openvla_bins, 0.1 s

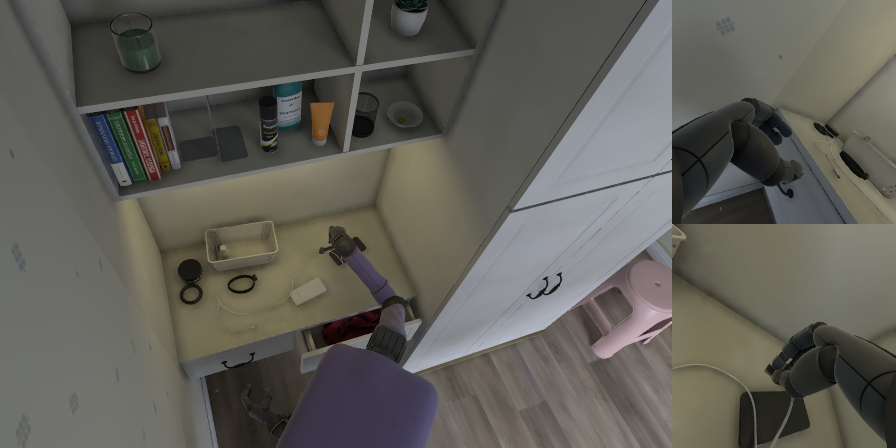R -11 67 1868, -11 42 90, -7 -91 42, 0, tips 18 36 104, 26 50 106, 7 50 106. L -262 550 1567, -14 -70 70, 99 -6 14, 36, tips 17 -15 106, 26 -66 107, 7 -66 107. Camera 1688, 9 -55 -83

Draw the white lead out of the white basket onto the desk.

126 141 129 123 131 132 0 128 128 128 128 128 128 128 128 128 128 128 128 128 128 128 110 128 128 128 128 128 128 128 128 128
